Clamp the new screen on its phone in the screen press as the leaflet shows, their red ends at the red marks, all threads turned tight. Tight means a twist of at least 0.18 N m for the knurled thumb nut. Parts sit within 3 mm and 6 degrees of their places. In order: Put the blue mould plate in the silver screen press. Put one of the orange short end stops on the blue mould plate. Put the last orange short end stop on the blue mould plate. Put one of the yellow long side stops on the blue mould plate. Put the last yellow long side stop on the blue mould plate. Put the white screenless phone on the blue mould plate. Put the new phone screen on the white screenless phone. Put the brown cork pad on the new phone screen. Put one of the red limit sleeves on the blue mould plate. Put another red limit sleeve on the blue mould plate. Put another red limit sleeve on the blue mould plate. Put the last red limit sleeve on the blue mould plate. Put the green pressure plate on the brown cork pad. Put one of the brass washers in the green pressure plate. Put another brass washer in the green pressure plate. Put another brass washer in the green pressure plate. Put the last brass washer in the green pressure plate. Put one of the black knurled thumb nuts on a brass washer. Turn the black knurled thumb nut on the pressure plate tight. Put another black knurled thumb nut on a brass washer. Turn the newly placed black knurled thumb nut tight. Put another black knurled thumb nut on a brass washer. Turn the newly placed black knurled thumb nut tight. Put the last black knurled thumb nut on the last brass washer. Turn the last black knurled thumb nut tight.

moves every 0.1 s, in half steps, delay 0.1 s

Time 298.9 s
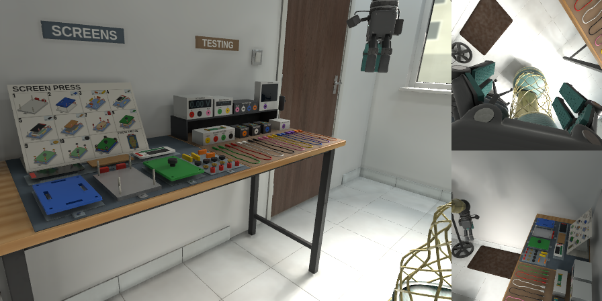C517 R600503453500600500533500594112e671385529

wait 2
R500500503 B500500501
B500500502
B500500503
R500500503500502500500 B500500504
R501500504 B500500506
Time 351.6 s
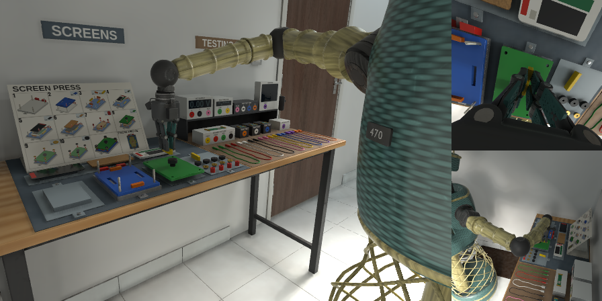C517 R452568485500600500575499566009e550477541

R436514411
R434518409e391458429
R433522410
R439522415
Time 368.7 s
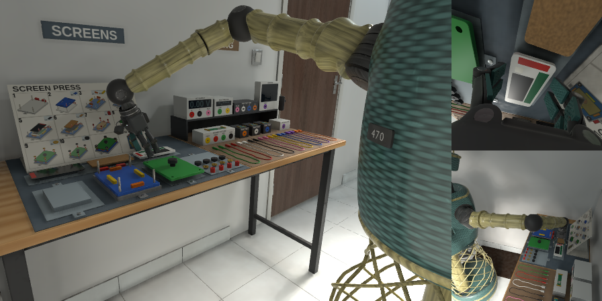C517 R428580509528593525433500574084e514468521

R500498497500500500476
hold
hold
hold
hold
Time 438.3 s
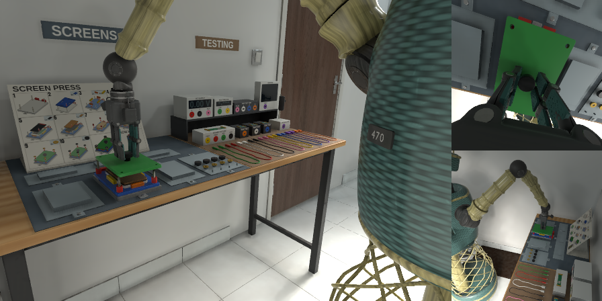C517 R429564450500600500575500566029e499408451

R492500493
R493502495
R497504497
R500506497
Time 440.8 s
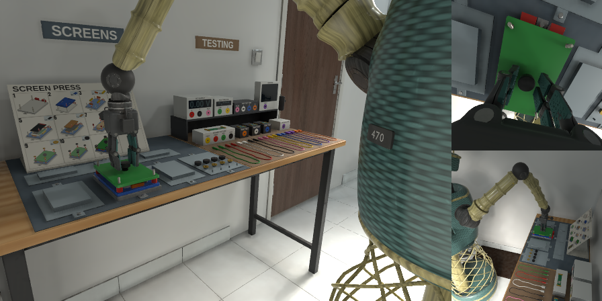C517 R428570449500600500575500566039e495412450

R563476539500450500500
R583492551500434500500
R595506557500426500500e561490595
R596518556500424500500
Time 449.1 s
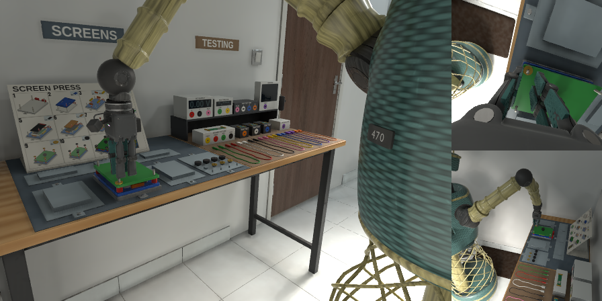C517 R436568429500600499434500575024e500416469

R585500593e566478562
R585504593502500499500e565482558
R585510593e564486554
R587518592e560492549
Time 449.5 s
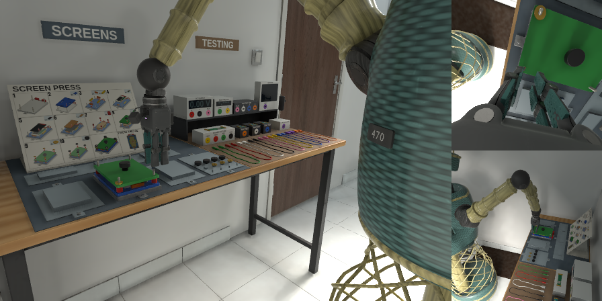C517 R452567446499600499434500575024e515411483

R587522592e556494547
R585522593e556496544
R583522590e553498540
R578520584e549498535
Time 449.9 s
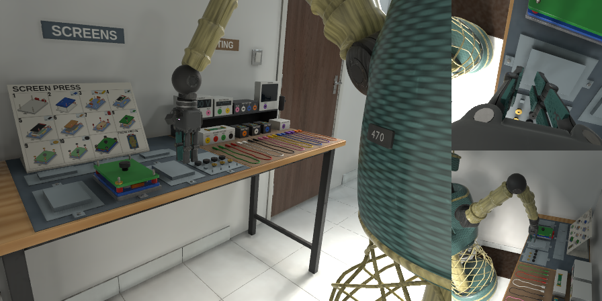C517 R473572469499600499434501575024e529410494

R566516572e541500529
R551514557e527498514
R538510541e507492492
R524506527e493488482
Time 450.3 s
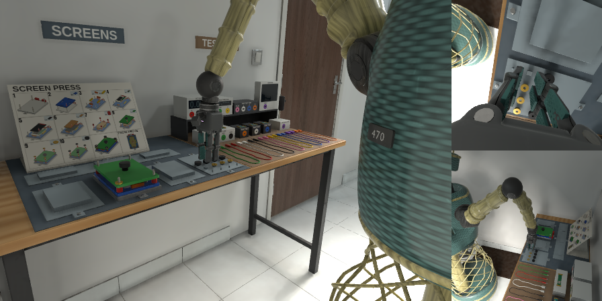C517 R488576484499600499434501575024e539410501

R511502514e492492486
R505500506
hold
hold
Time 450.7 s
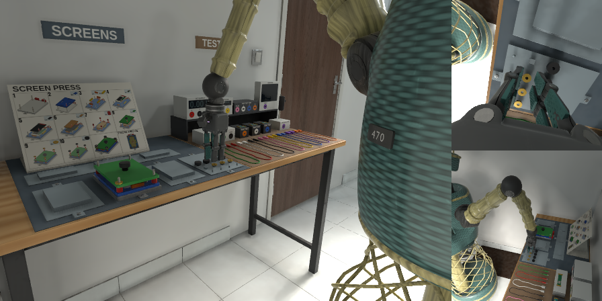C517 R492577488500600499434500575024e539409499

hold
hold
hold
R499508498
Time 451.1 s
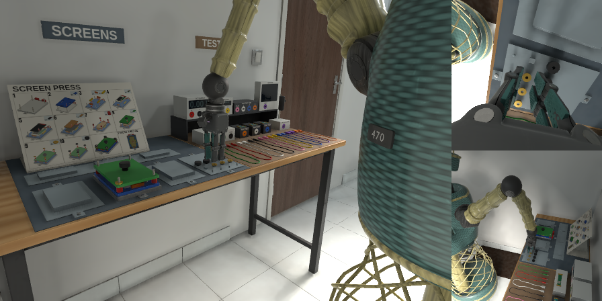C517 R492577488500600500434500575024e539409499

R499516498
R499520498
R500520497
R502514499
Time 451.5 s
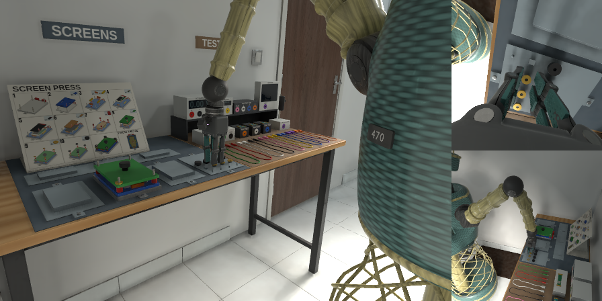C517 R492579488500600500434500575024e535410498

R500508500
hold
hold
R502500499
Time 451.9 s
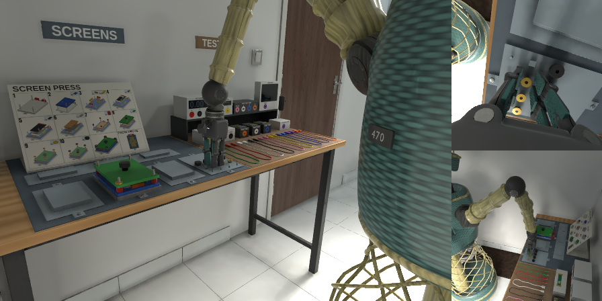C517 R491582488500600500434500575024e532411498

hold
R502498499500500500488
hold
hold
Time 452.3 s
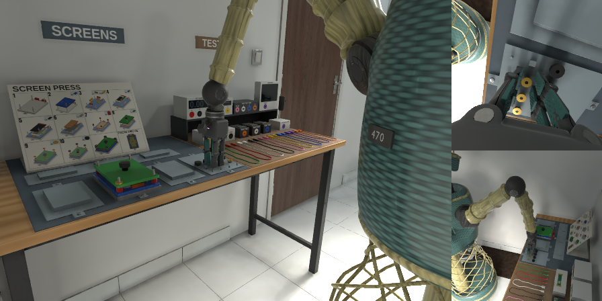C517 R492582488500600500434500575018e532411497

hold
R499498498
R495488497500500500496
R485474494
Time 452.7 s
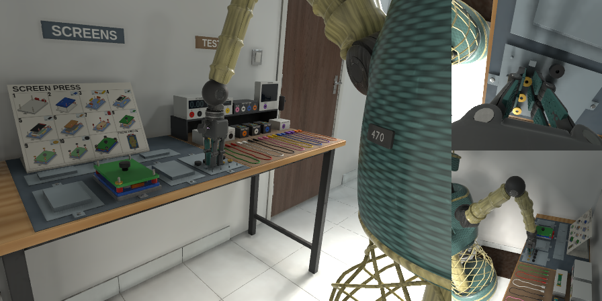C517 R491582488500600500434500575015e532411498

R455468482
R424470469e493508503
R402476461e473516499
R395478459e465520495
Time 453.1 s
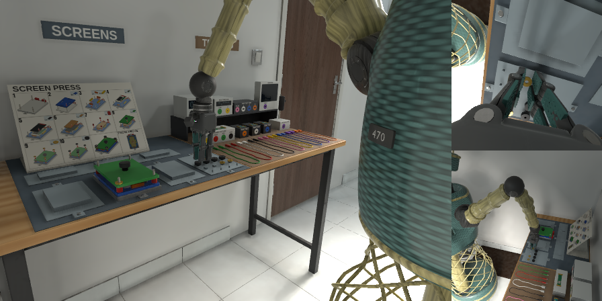C517 R479575483500600500434500575015e534411498

R394478457e460522491
R394476457e454522488
R392478456e451522483
R392478456e450524479
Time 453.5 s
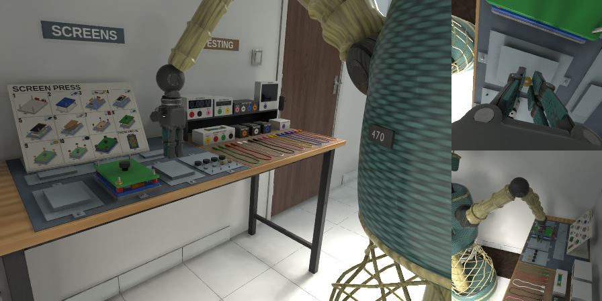C517 R455570475501600500434501575015e524415496

R392478456e449524475
R394478457e446526472
R394484457501500502500e441530468
R394494457
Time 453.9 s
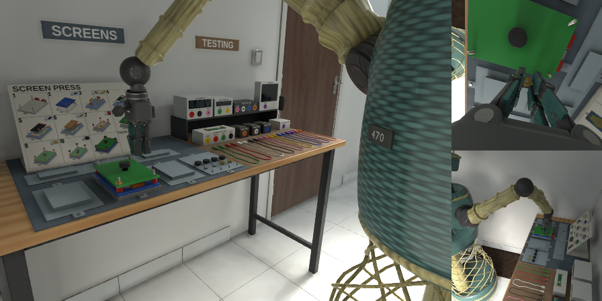C517 R431566465501600500434501575015e512421491

R406504463
R418510469
R434512476
R451512481
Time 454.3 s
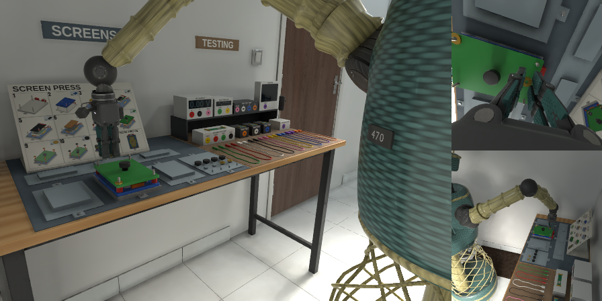C517 R413566459501600500434501575015e499428483

R469510487
R482506491
R492502496
hold
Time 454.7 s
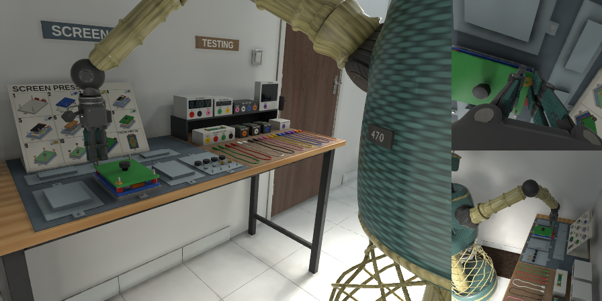C517 R405569456500600500434500575015e493433479

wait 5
R502500499
hold
R502504499
R502506499
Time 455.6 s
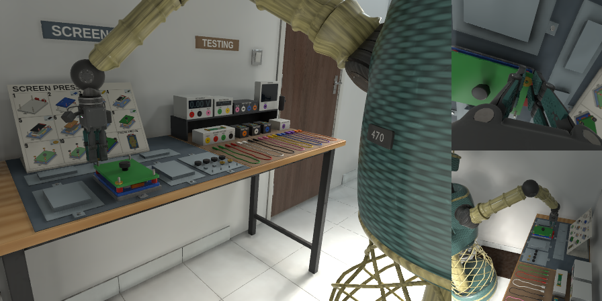C517 R405569456500600500434500575015e493433479

R500508500
R500508500
R502510499
R500510497
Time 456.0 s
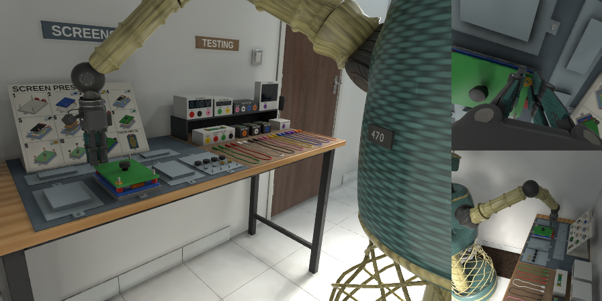C517 R405571456500600500434500575015e492434478

R499508498
R500506500e500508510
R502504499e500508510
Re500502503
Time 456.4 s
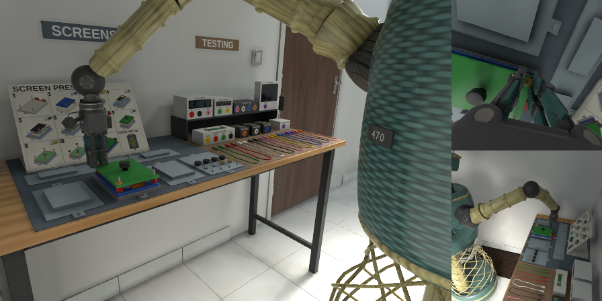C517 R405573456500600500434500576015e491435479

hold
hold
hold
R500500500500500500510
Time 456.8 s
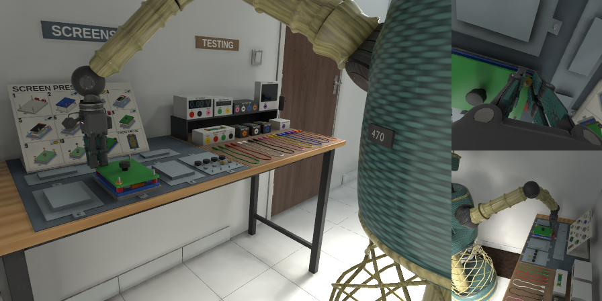C517 R405573456500600500434500575015e491435479

R500500500500500500508
hold
hold
R503490500
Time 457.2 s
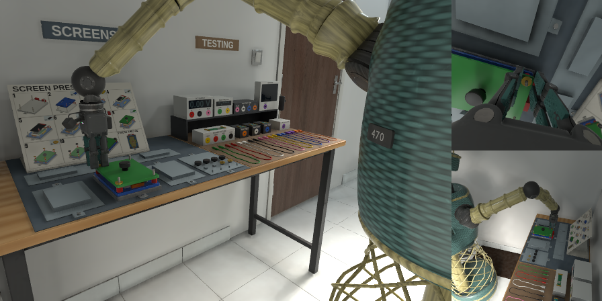C517 R405573456500600500434500575023e491436479

R503474500
R525464508
R560466523
R590474538
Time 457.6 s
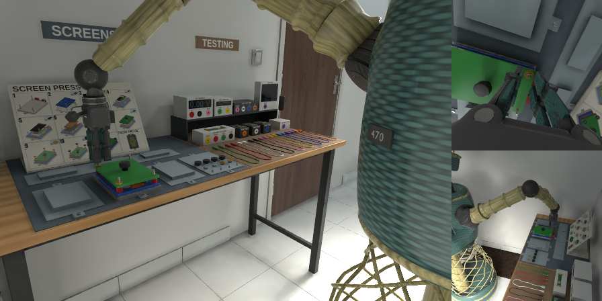C517 R407569457500600500434500575023e494432480

R607486547
R616500548e577462551
R619510548
R618516551
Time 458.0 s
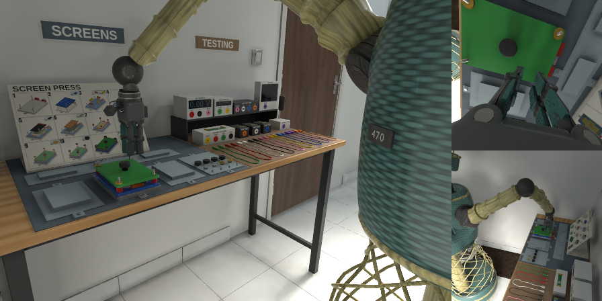C517 R429566466499600500434500575023e510422490

R617518549
R616518548e563478534
R616516548
R617518549
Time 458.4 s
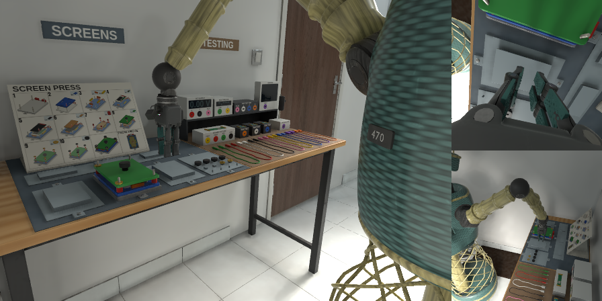C517 R455570476499600500434500575023e525416497

R616518548
R612516546e554480516
R605516544e547482511
R591514540e519476485
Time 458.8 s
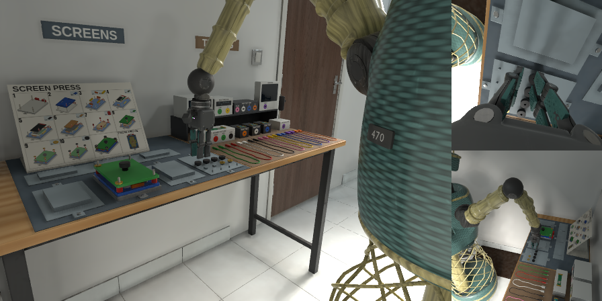C517 R483574487499600500434500575023e538411501

R572510532e505476478
R550506521e503484485
R534504514e497490487
R519502508e494494489
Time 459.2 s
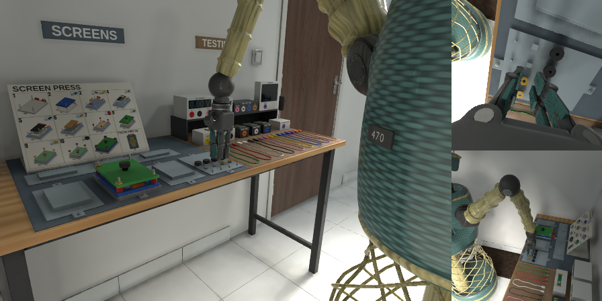C517 R497576493500600500434500575023e541407499

Re495498494
hold
hold
hold
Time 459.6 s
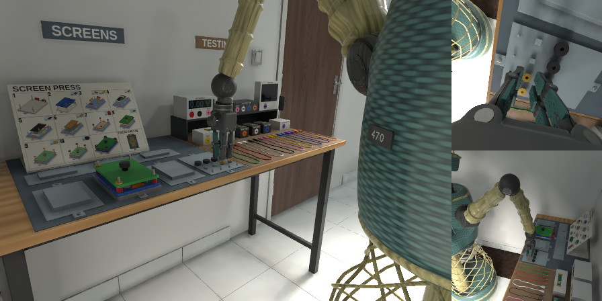C517 R499577494500600500434500575023e541406497

hold
R500508500
R500516500
R500520500
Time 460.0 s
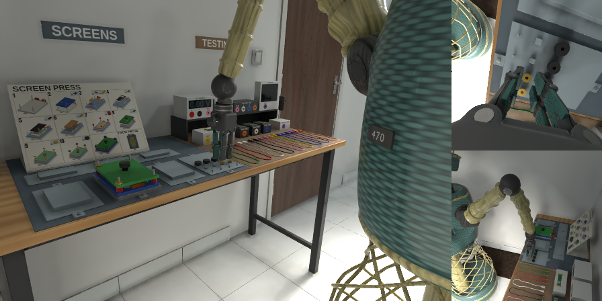C517 R499578494500600500434500575023e540407497

R502520499
R500516497
R502508499
R500502500
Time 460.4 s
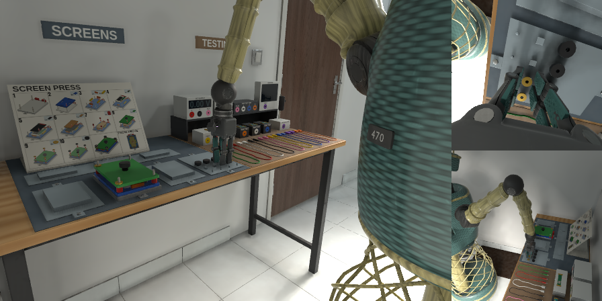C517 R499582494500600500434500575023e534409496

hold
hold
R500500500500500500488
hold
hold
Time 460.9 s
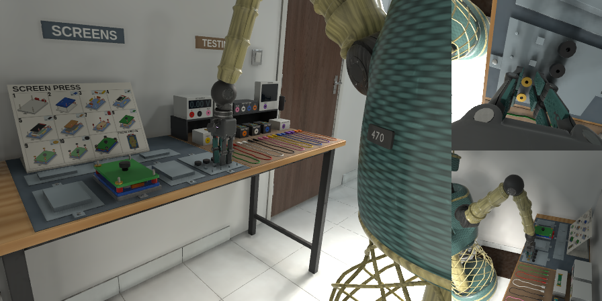C517 R499582494500600500434500575023e534409497

hold
R500496497
R495486497
R485476494
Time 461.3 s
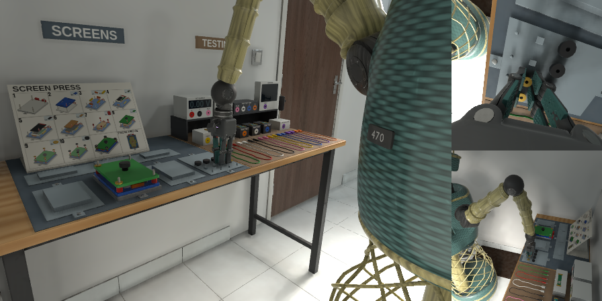C517 R499582494500600500434500575015e534409497

R456472484
R424474476
R401476470
R393480466
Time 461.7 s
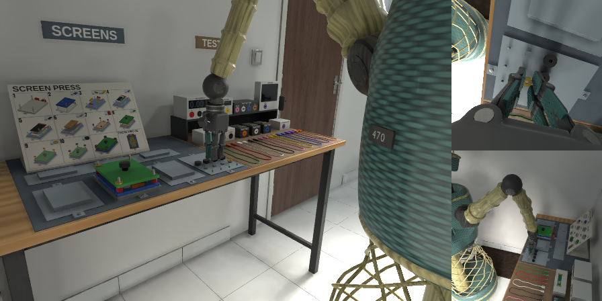C517 R489577491500600500434500575015e536408497

R391480464e467524504
R391480464
R390480466
R391482467
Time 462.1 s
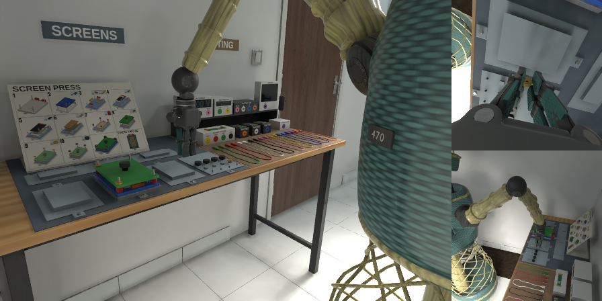C517 R468573485501600500434500575015e528413496

R391482464
R396482466e453528486
R405486469
R419492476
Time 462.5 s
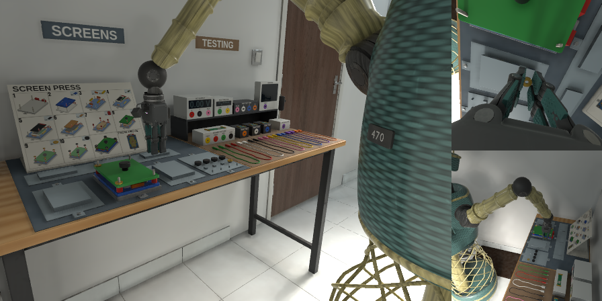C517 R441568477501600500434501575015e517418493

R435500480
R451506483
R467508488
R482506494
